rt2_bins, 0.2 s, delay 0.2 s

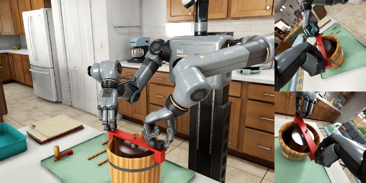R 597 -80 234, 0 0 -100, 84 54 0, 29, tips 19 27 123, 26 72 124, 6 73 124, -13 41 58. L 609 146 238, 1 0 -100, -14 99 0, 27, tips 16 -26 123, 26 -73 125, 6 -65 123, -14 -43 57. Camera 1134 517 576, -73 -63 -26, -65 76 -3

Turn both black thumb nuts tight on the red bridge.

0 128 128 128 129 128 175 164 127 125 128 128 128 128 128 128 129 128 128 132 127 129 128 128 128 174 157 128 128 128 128 129 128 128 127 128 128 129 130
